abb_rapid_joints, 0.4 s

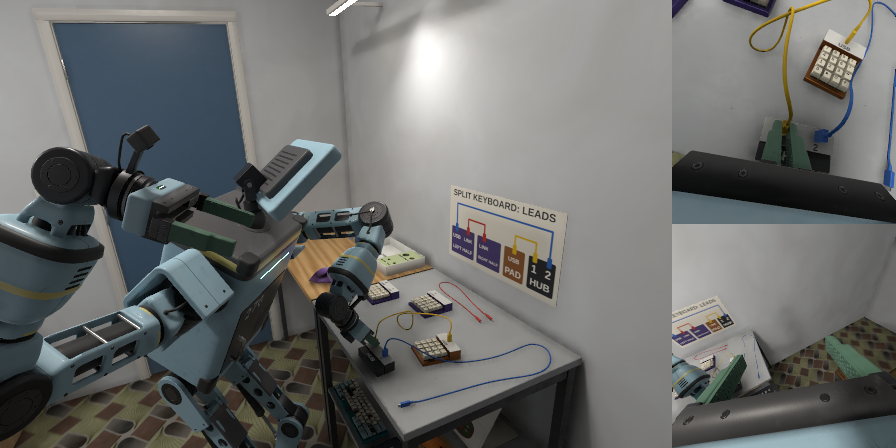R joints 63 98 32 112 -67 84 17, 345 -410 592, 86 29 -42, 33 -94 1, 110. L joints 127 5 -124 121 -112 93 -17, 406 102 56, 45 42 -79, 69 -72 1, 8. Torso joints 399. Base. Camera 622 -805 738, -30 90 -31, 95 30 -7
T_ROB_R: MoveAbsJ [63.5,97.7,32.4,112.1,-66.7,83.8,16.5], vmax, fine, tool0;
T_ROB_R: g_MoveTo 110.0;
T_ROB_L: MoveAbsJ [127.4,5.3,-123.7,121.3,-111.6,92.8,-16.8], vmax, fine, tool0;
T_ROB_L: g_MoveTo 7.9;
Set_torso [398.9];
Set_base [0.0,0.0,0.0];

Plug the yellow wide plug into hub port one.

T_ROB_R: MoveAbsJ [63.5,97.6,32.4,112.2,-66.8,83.9,16.6], vmax, fine, tool0;
T_ROB_L: MoveAbsJ [127.3,5.3,-123.8,121.2,-111.7,92.8,-16.8], vmax, fine, tool0;
T_ROB_L: g_MoveTo 0.0;
